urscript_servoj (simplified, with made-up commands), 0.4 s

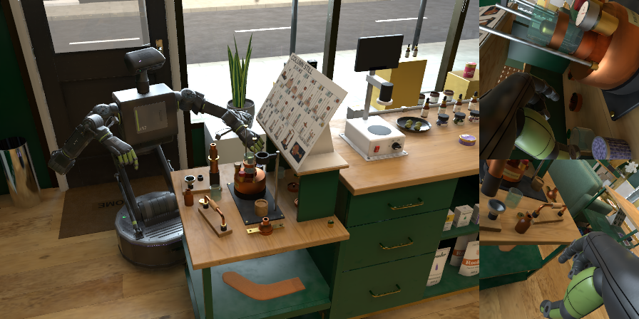R joints 58 50 -21 115 76 -91 11, 472 -223 183, 14 10 -99, 80 57 17, 40, tips 15 9 124, 15 85 125, 6 43 74, -10 40 66, -22 40 60. L joints 54 52 -38 112 25 -86 19, 567 350 118, 30 47 -83, -96 15 -26, 49, tips 15 -3 124, 15 -91 126, 7 -44 74, -10 -40 66, -22 -40 59. Torso joints 200. Base. Camera 1999 -529 1074, -76 41 -50, 48 88 -1
right: servoj([1.0140, 0.8741, -0.3623, 2.0071, 1.3205, -1.5923, 0.1871])
right: rq_move(148)
right: set_thumb([0.015, 0.009, 0.124])
right: set_index([0.015, 0.085, 0.125])
right: set_middle([0.006, 0.043, 0.074])
right: set_ring([-0.010, 0.040, 0.066])
right: set_little([-0.022, 0.040, 0.060])
left: servoj([0.9378, 0.9092, -0.6554, 1.9495, 0.4306, -1.4926, 0.3366])
left: rq_move(124)
left: set_thumb([0.015, -0.003, 0.124])
left: set_index([0.015, -0.091, 0.126])
left: set_middle([0.007, -0.044, 0.074])
left: set_ring([-0.010, -0.040, 0.066])
left: set_little([-0.022, -0.040, 0.059])
set_torso([0.200])
set_base([0.000, 0.000, 0.0000])

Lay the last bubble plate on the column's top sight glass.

right: servoj([1.0140, 0.8744, -0.3618, 2.0083, 1.3211, -1.5927, 0.1879])
right: rq_move(147)
right: set_thumb([0.015, 0.008, 0.124])
right: set_ring([-0.010, 0.040, 0.065])
left: servoj([1.0061, 0.8203, -0.8054, 1.6790, 0.2023, -1.3316, 0.1534])
left: rq_move(121)
left: set_thumb([0.015, -0.002, 0.124])
left: set_index([0.015, -0.090, 0.126])
left: set_little([-0.021, -0.040, 0.059])
set_base([0.000, 0.000, -0.0001])
